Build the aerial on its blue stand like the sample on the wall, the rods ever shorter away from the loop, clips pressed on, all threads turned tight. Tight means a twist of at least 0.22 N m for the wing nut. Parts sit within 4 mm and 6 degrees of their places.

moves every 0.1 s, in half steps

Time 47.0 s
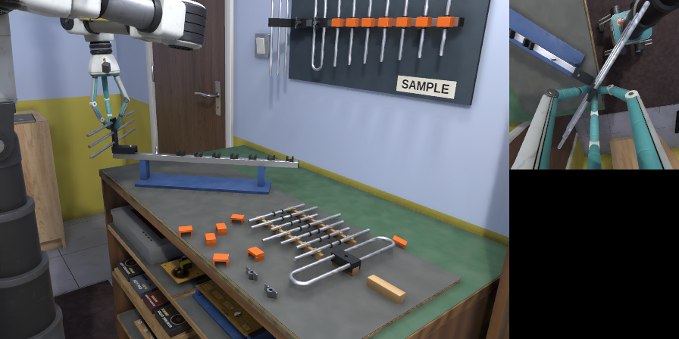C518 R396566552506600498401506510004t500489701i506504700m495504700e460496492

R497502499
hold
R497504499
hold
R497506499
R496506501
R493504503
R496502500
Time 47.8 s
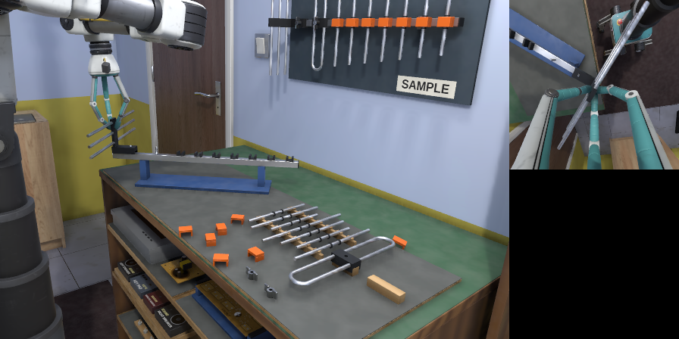C518 R396567552506600498401506510004t500489701i506504700m495504700e460496492

R497504499
hold
hold
hold
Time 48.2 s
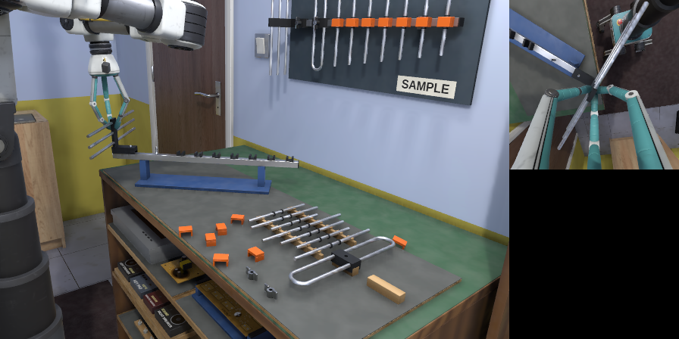C518 R396566552506600498401506510004t500489701i506504700m495504700e460496492

R496504501
R493502505
R491502506
R491502506
R494500507
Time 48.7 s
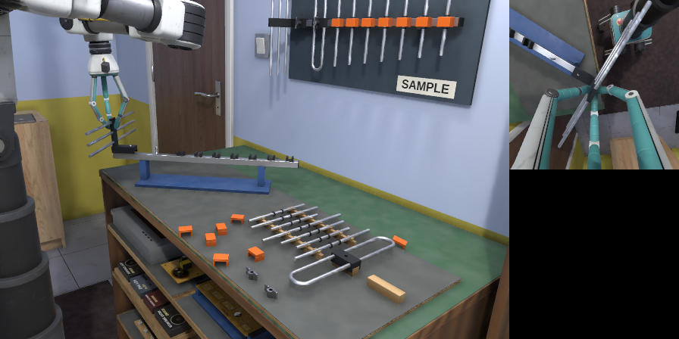C518 R396566552506600498401506510004t500489701i506504700m494504700e459496492

hold
R499500503
R500498500
R500500500
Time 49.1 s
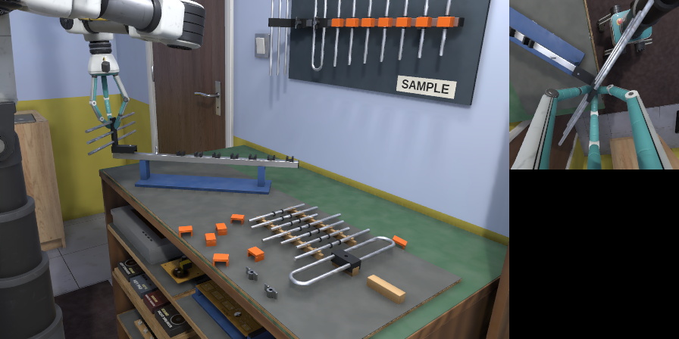C518 R396566553506600498401506510004t500489701i506504700m494504700e459496492

R500504500
R498506501
R498506501
R498506501
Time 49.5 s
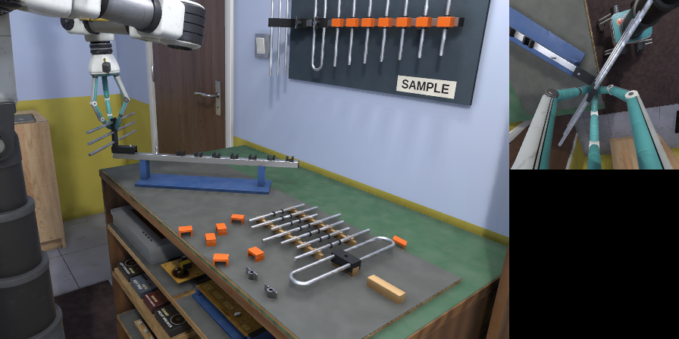C518 R396567553506600498401506510004t500489701i505504700m494504700e459496492

R497506499
R497508499
hold
R497506499
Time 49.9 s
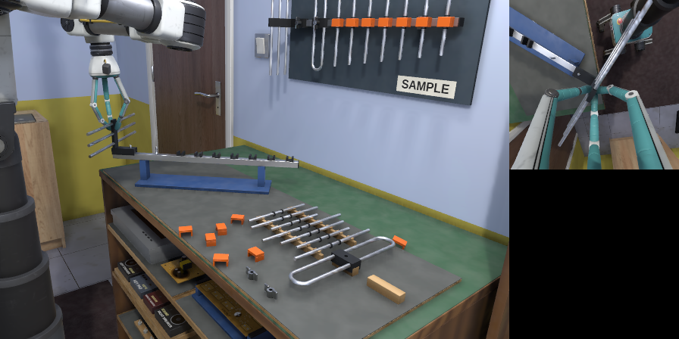C518 R396568553506600498401506510004t500489701i506504700m494504700e459497492

R498506501
R498506501
R498506501
R497506499
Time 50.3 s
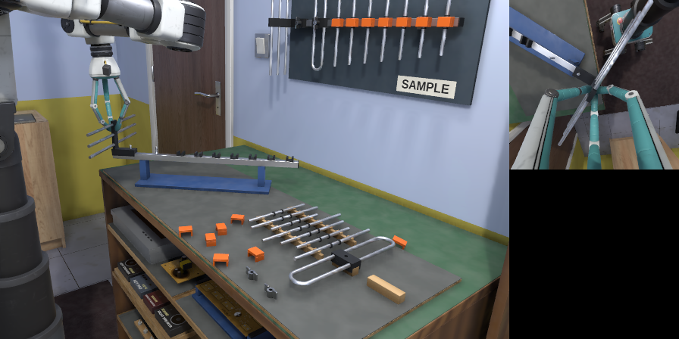C518 R396568553506600498401506510004t500489701i505504700m494504700e459497492

R497508499
hold
R498510501
R498508501
R499506498
hold
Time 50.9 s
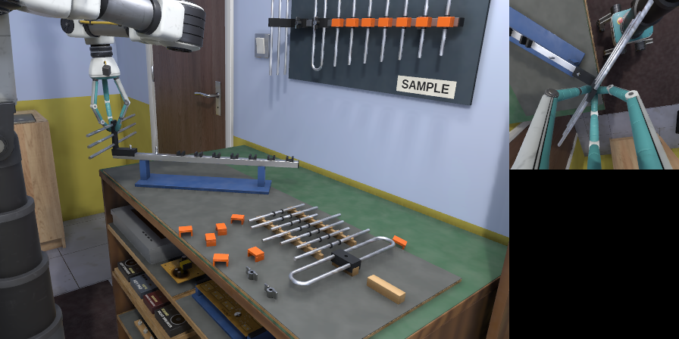C518 R396568553506600499401506510004t500489701i505504700m494504700e459497492

hold
R498502501
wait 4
Rt500497499i504502500m496502500
Rt500493499i507504499m493504499
Rt500495498
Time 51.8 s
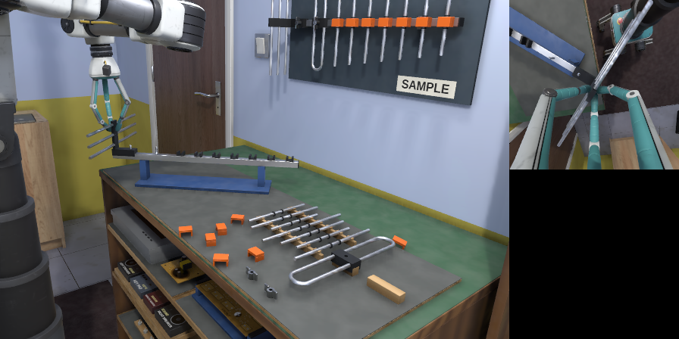C518 R396568553506600498401506510007t500487700i506505700m493505700e459497492

Rt500493499i507504499m493504499
Rt500496500i505502500m495502500
Rt500499501i503501501m497501501
Ri501500501m499500501
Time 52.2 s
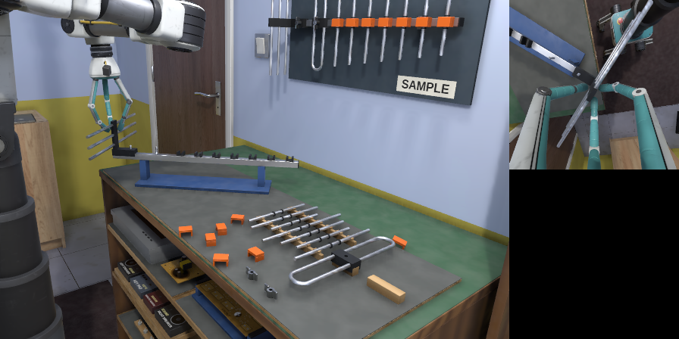C518 R396569553506600498401506510024t500479699i515509699m485509699e459497492

Rt500503500
hold
hold
R497478499
R497456497
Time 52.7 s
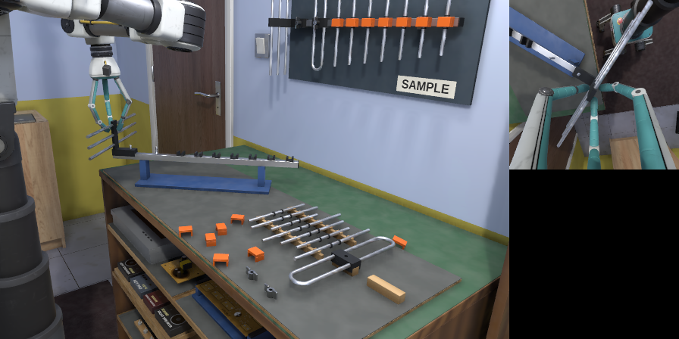C518 R396568553506600498401506510023t500482700i515509700m485509700e459497492

R499438496
R505440490500502500500
R535462469502506499500
R568488443502512499500
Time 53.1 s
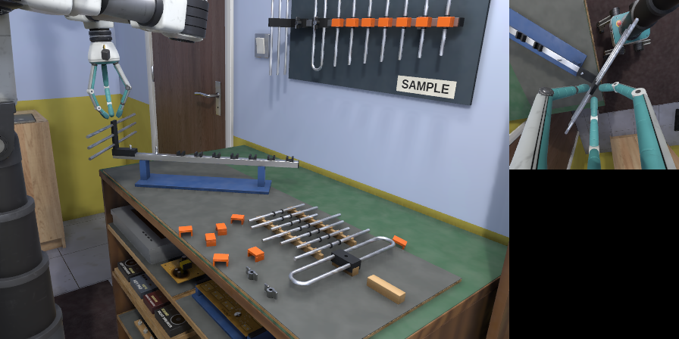C518 R398557551506600499401506511023t500482700i515509700m485509700e462492491

R591510425500514500500
R600520420501516502500
R599526418501516502500
R598528421500516500500
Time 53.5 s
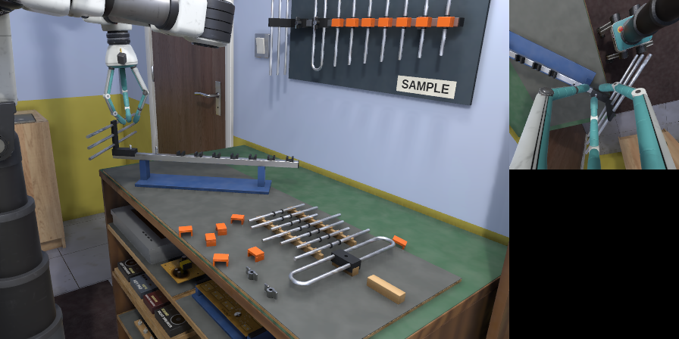C518 R415560537505600500402505521023t500482700i515509700m485509700e478495474

R596528421500516500500
R595530424498516501500
R594530422498516501500
R595530424500516500500
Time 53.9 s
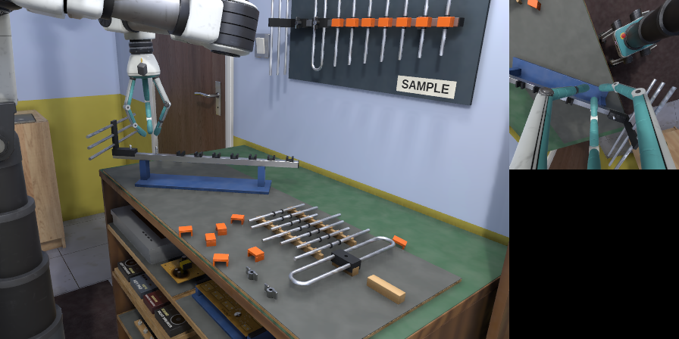C518 R431564525504600500404504529023t500482700i515509700m485509700e489498454

R595528424500516500500
R596528421500516500500
R596528421500516500500
R596528421500516500500
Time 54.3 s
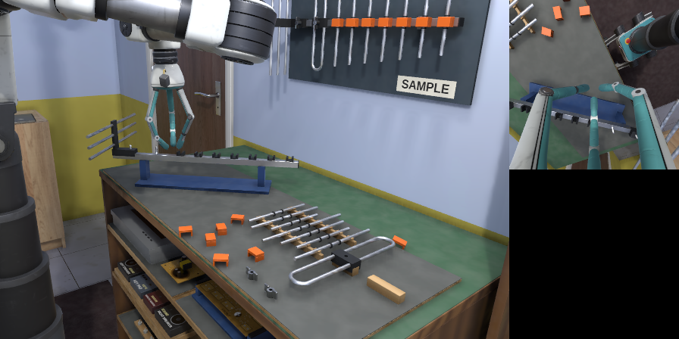C518 R451570509504600500408503540023t500482700i515509700m485509700e495499431

R595530424500516500500
R595530424500516500500e504488378
R595528424500518500500
R597526423500518500500
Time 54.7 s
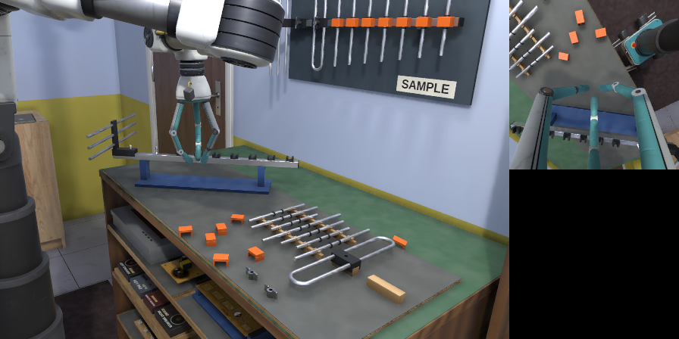C518 R466574497503600500412503548023t500482700i515509700m485509700e496498409

R597528423500516500500
R597528423500516500500
R597528423500516500500
R597528423500516500500
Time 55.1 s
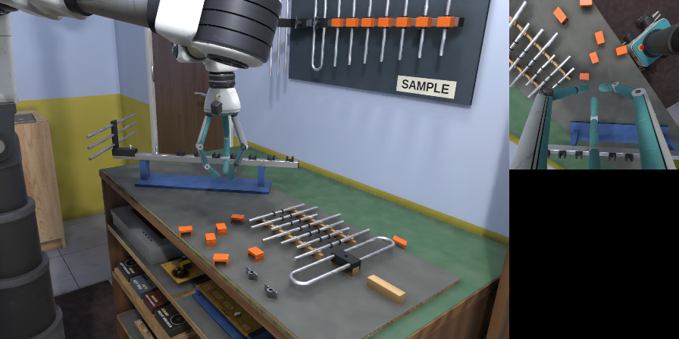C518 R484579483502600500418502557023t500482700i515509700m485509700e493496391

R597528423500516500500
R596528421500516500500
R597528423502516499500e478482438
R596528421502516499500e479482446
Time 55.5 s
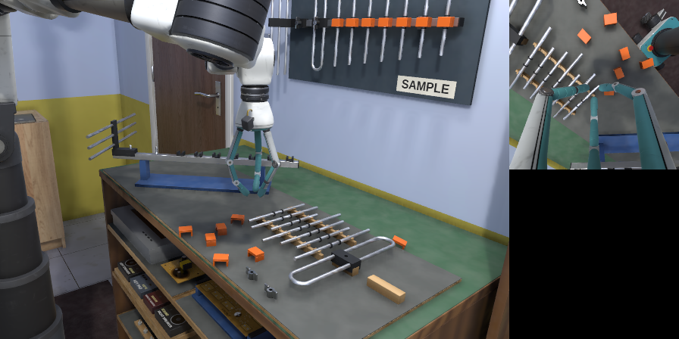C518 R502584469501600500424501565023t500482700i515509700m485509700e489494379

R597528423500516500500
R597526423500516500500
R595526424500516500500
R594526422500516500500
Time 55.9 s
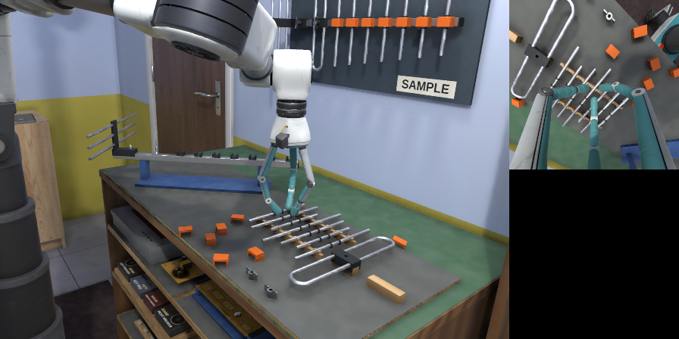C518 R522590453500600500431500573023t500482700i515509700m485509700e486493372

R594526422500516500500
R592526427500516500500
R579522439499514498500
R560518451499510498500
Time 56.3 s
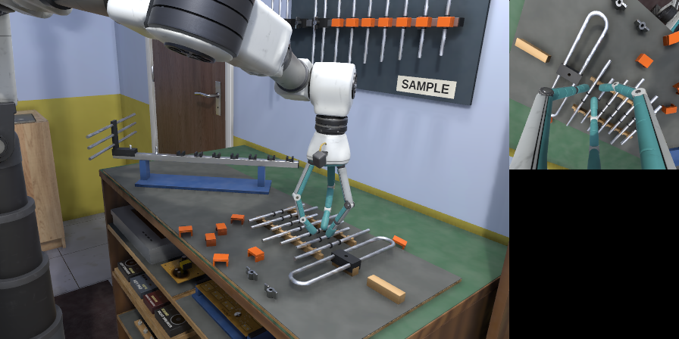C518 R539594440499600500439499579023t500482700i515509700m485509700e485493370

R534510472499506498500
R515504488
hold
hold
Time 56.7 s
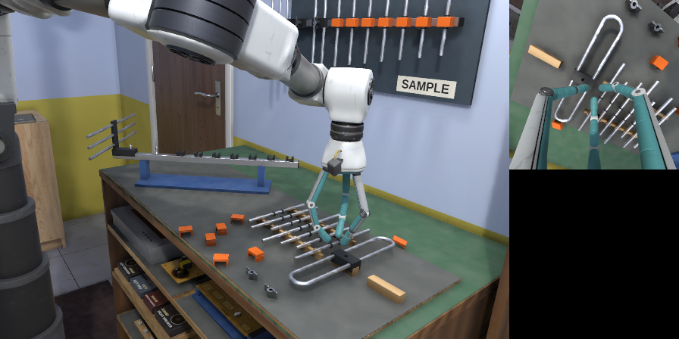C518 R544595436500600500441500581023t500482700i515509700m485509700e485493371

hold
Rt500491500i498499500m502499500
Rt500484503
Rt500482503
Rt500482502
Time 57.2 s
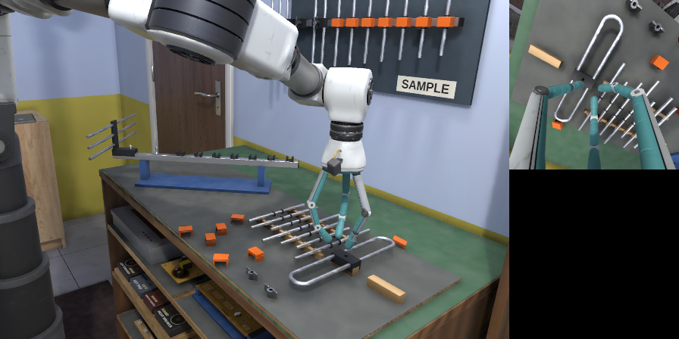C518 R544595436500600500441500581030t500467702i513508700m486508700e485494371

Rt500486500
Rt500487499
Rt500488499
Rt500488499
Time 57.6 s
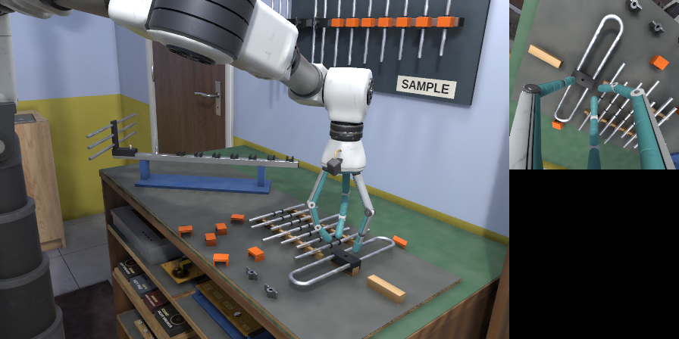C518 R544595436500600500441500581042t500449702i513508700m487508700e485494371

Rt500488498
Rt500490498
hold
hold
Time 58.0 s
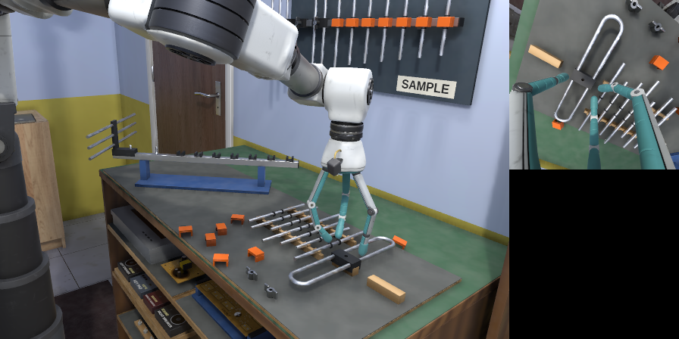C518 R544595436500600500441500581051t500436700i513508700m487508700e485493371

hold
R496516495e500496500
R496530491
R496538491
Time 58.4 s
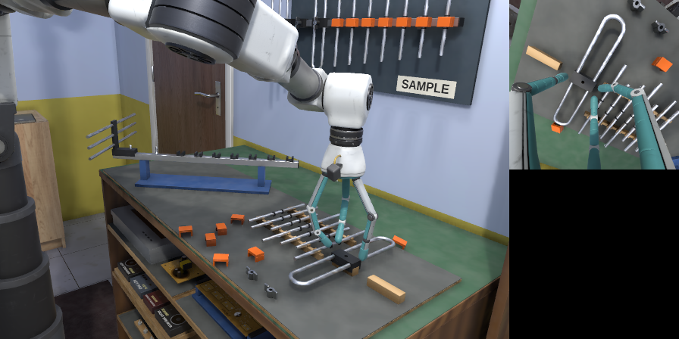C518 R544599435500600500441500581051t500435700i513508700m487508700e485493371

R496534495
R496522500
hold
hold
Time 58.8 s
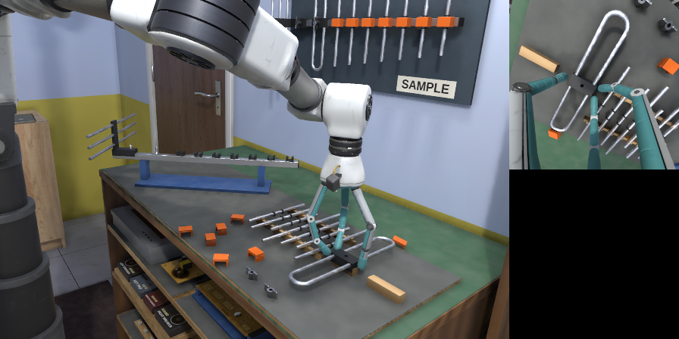C518 R543602435500600500441500581051t500435700i513508700m487508700e486495372

hold
Rt500513500i492495500m508495500
hold
hold
Rt500512500i495495499m506496499
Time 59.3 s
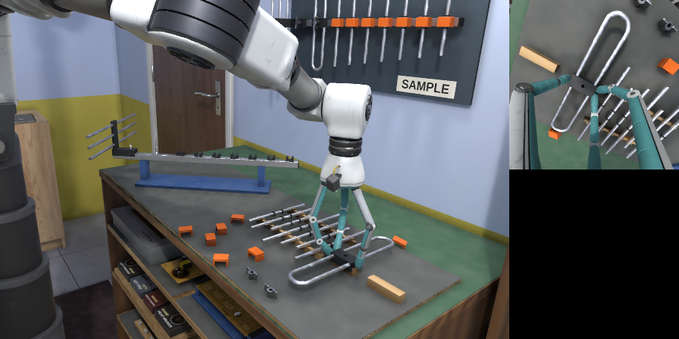C518 R543602435500600500441500581039t500442700i508506701m492506701e485495372

Rt500517499i493493497m507493497
Rt500518499i491491496m509491496
Rt500518499i490488495m509488495
Rt500518499i489485494m510485494
Ri490483494m509483494
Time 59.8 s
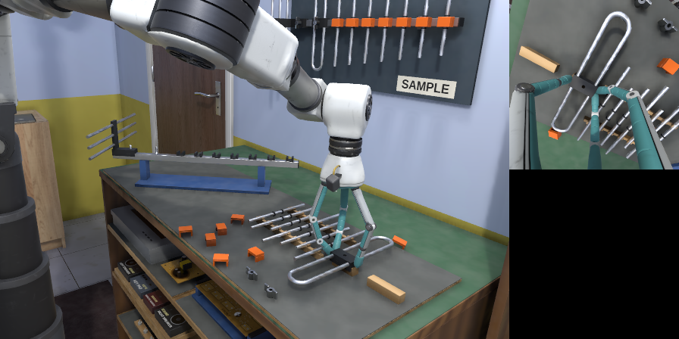C518 R543602435500600500441500581036t500444699i506506700m494506700e485495372

hold
hold
hold
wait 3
R497480499
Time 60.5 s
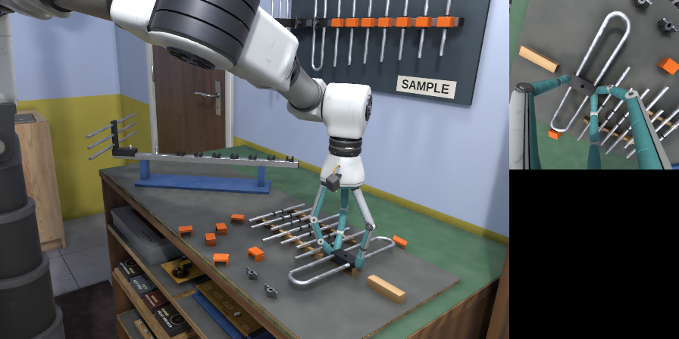C518 R543602435500600500441500581035t500443699i506504700m493504700e485495372

R494458500500498500500
R475438503500484500500
R451428506500466500500
R428430509500450500500
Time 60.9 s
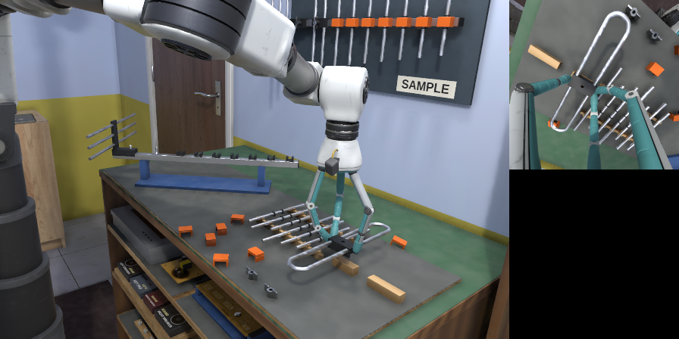C518 R540593435500600500434500575035t500443699i506504700m493504700e484491368

R414432510500440500500
R407438511500436500500
R407440511500434500500
R411442509501436502500
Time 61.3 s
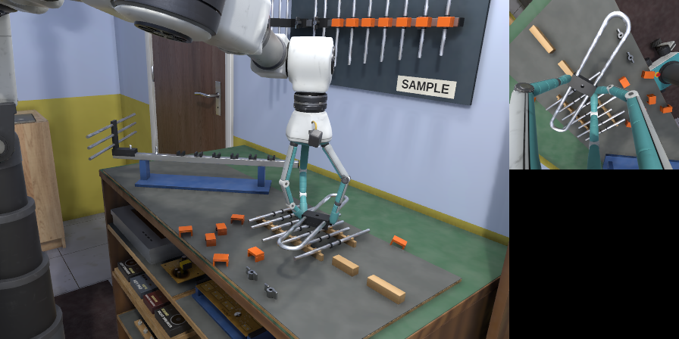C518 R525581437501600500411501545035t500443699i506504700m493504700e479487360

R418446509499440503500
R433458509499452503500
R451470506498466501500
R471484503500482500500
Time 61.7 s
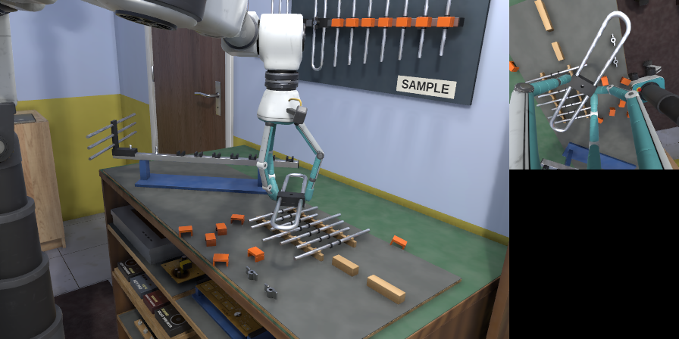C518 R513573439501600500401500515035t500443699i506504700m493504700e476485356

hold
R496498500501498502500
hold
hold
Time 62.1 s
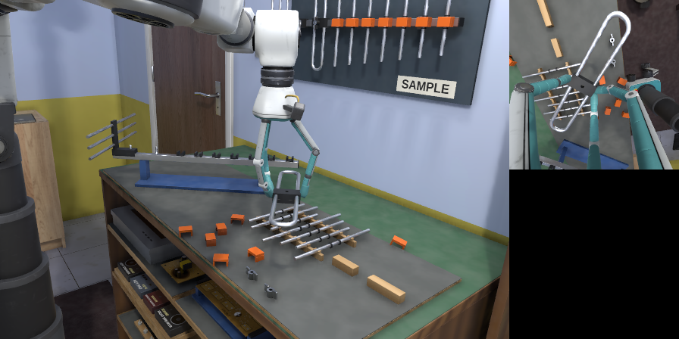C518 R511572438500600500401500511035t500443699i506504700m493504700e476484355

B500499500
B501491500
B502478500
B504466500
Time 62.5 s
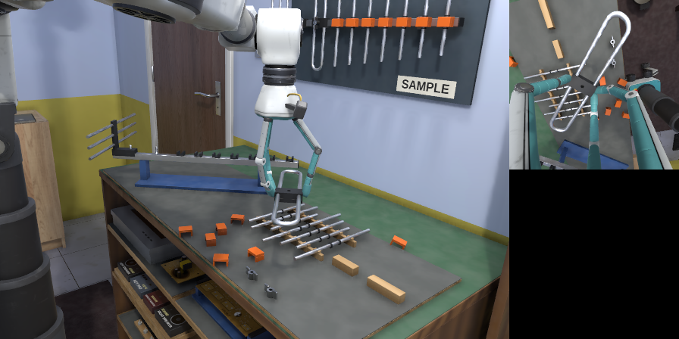C518 R513571437500600500401500511035t500443699i506504700m493504700e478484352

B504461500
B504466500
B502479500
hold
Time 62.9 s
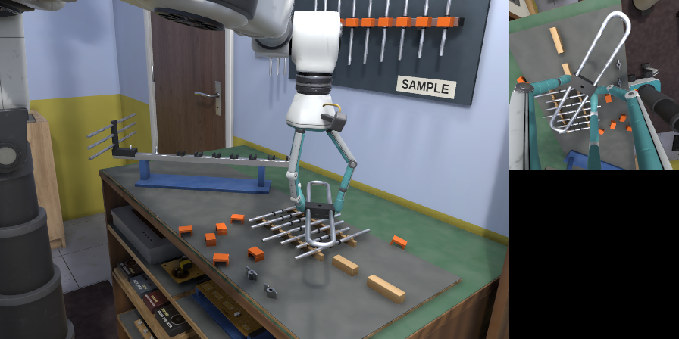C518 R525573424499600501401499511035t500443699i506504700m493504700e488484341

hold
hold
hold
hold
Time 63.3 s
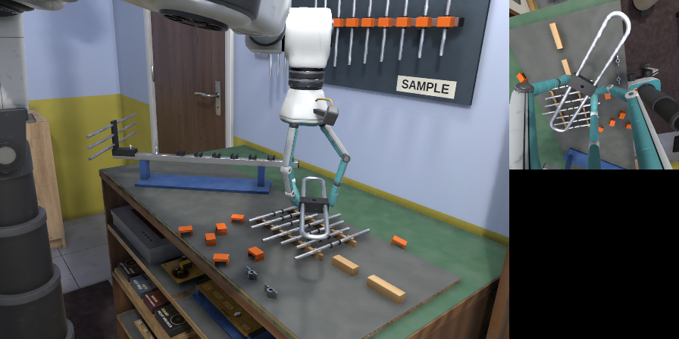C518 R523571427500600500401500511035t500443699i506504700m493504700e488484343

hold
R502480495 B500500500
R493456505
R468452538
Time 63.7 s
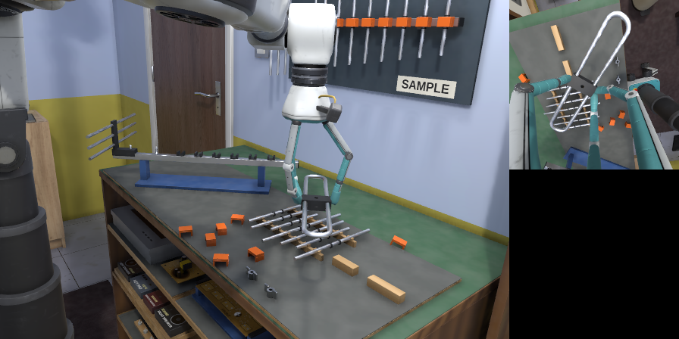C518 R523569426500600501401500511035t500443699i506504700m493504700e488484342

R441470568
R426490591
R421500600
R417506601
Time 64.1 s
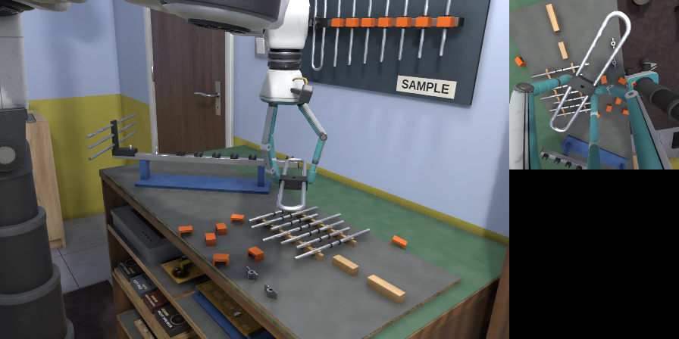C518 R512565440500600500401500511035t500443699i506504700m493504700e494486351

R417506599e543518577
R417508599501498502500
R418508599
R418508599
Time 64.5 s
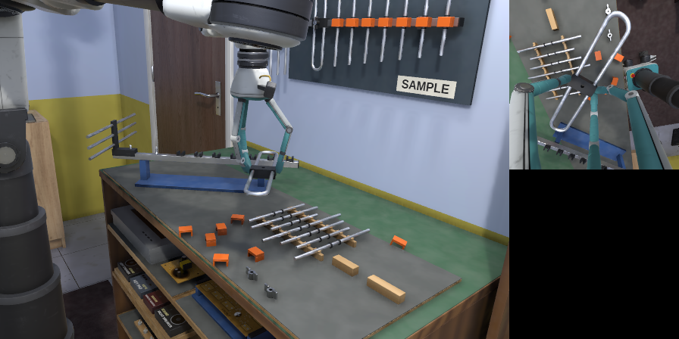C518 R498566458499600500401499511035t500443699i506504700m493504700e502490367

R418508599
R418506599
R417508599e521520612
R417508599
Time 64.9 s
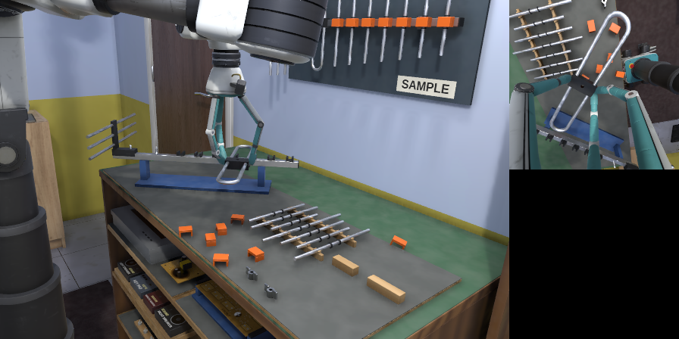C518 R484567476499600500401499510035t500443699i506504700m493504700e508495388

R419506601
R418506599
R418508599
R418508599
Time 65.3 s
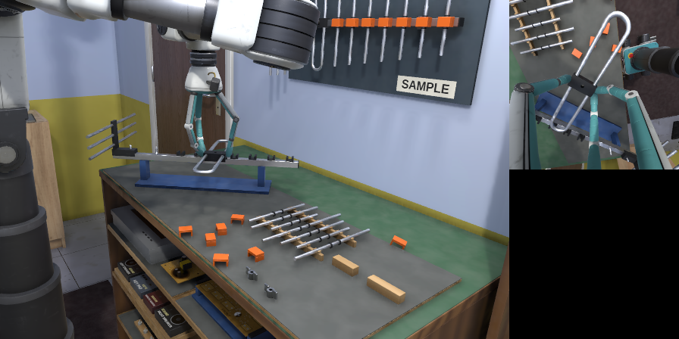C518 R470569494499600500401499510035t500443699i506504700m493504700e508499411

R418508599
R417508599
R417508599501498502500
R418506599e459502613
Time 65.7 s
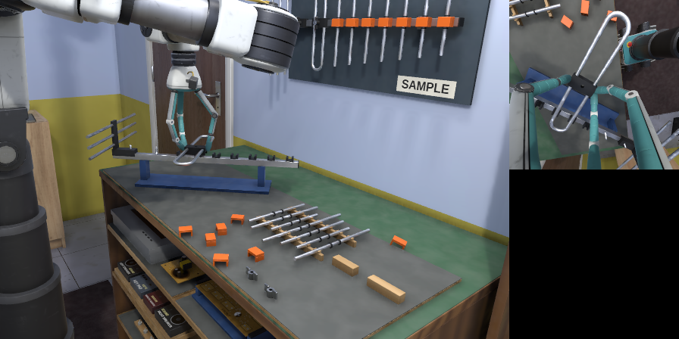C518 R455570512499600500401499510035t500443699i506504700m493504700e503502434

R418506599
R418506599
R418508599
R418508599
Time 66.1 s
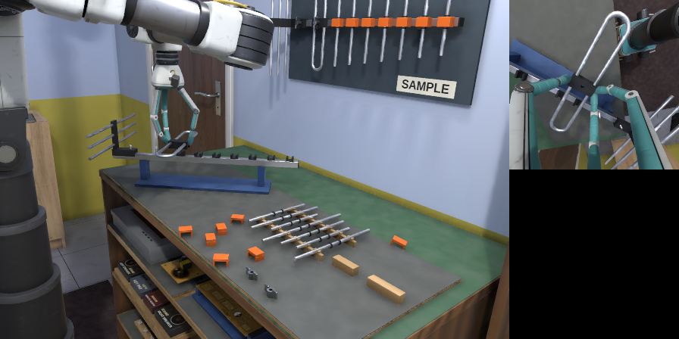C518 R441571530498600500400498509035t500443699i506504700m493504700e493503454

R418508599
R420508596
R426510589
R444512570
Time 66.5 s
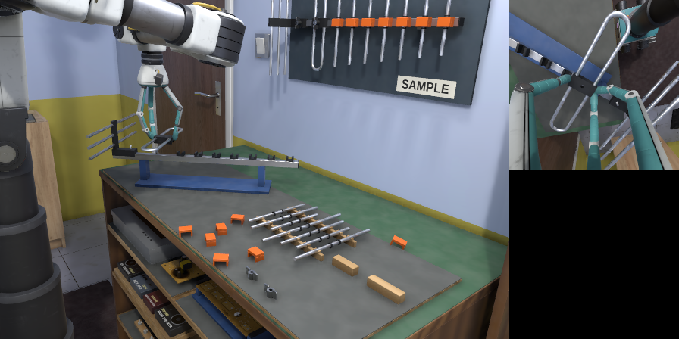C518 R427572547498600499400498510035t500443699i506504700m493504700e479503471

R462514545
R481512523
hold
hold
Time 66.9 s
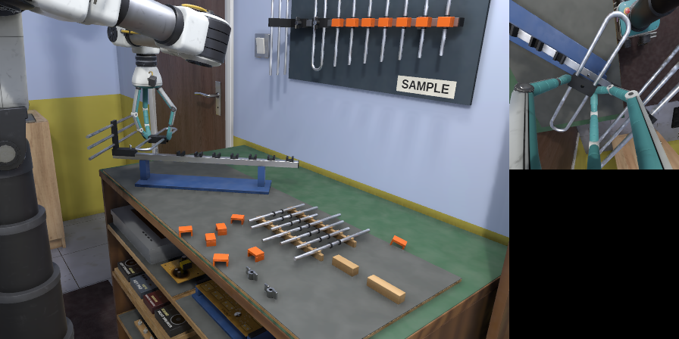C518 R423574554498600500400498510035t500443699i506504700m493504700e473504476

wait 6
R497502499
hold
hold
R495508487497500499500
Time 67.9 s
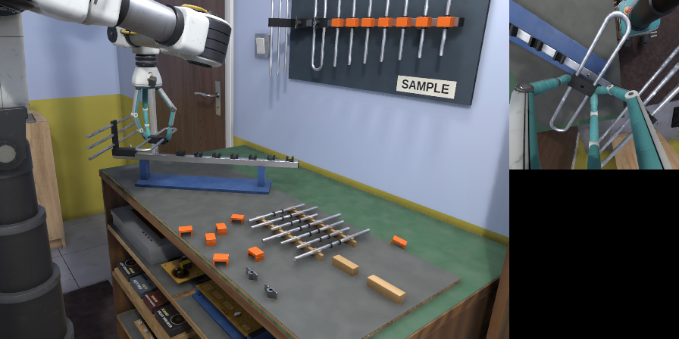C518 R423574554498600500400498510035t500443699i506504700m493504700e474504476

R493514477497500497500
R492520475
R493518481499500496500
R494514491
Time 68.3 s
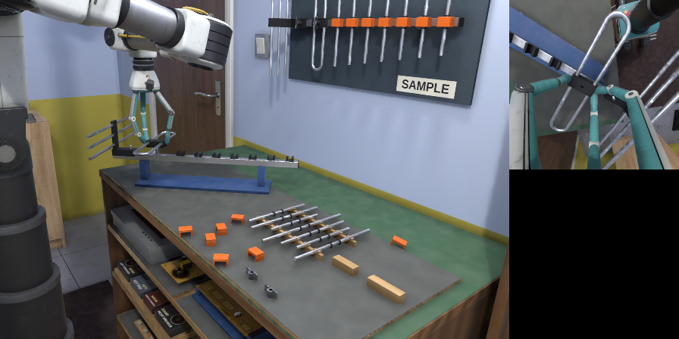C518 R422577550499600499400500509035t500443699i506504700m493504700e474506475

hold
R497504499
hold
hold
R497504499
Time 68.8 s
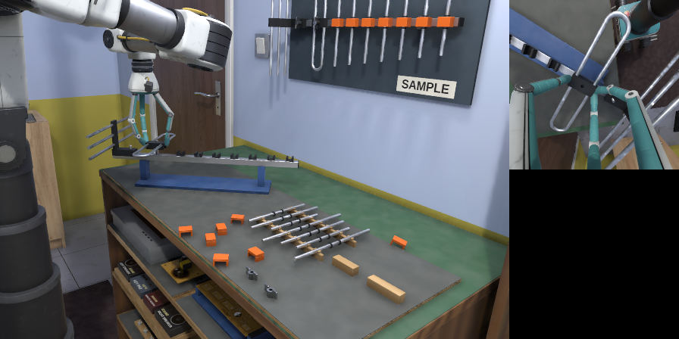C518 R422578549500600499400500510035t500443699i506504700m493504700e474506475

R497508499
R498512501
R498514501
R497516499
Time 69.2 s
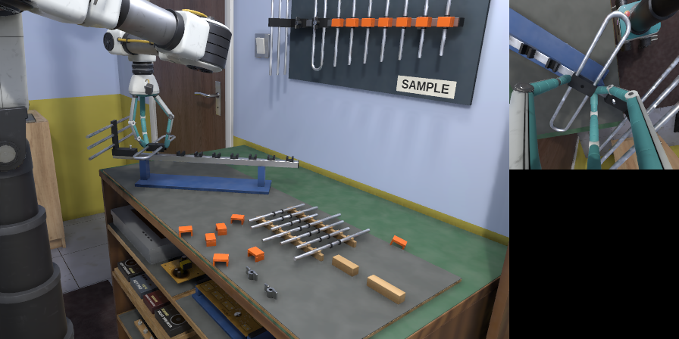C518 R422580549500600498400500509035t500443699i506504700m493504700e474507475

R497516499
R497516499
R498514501
R497514499
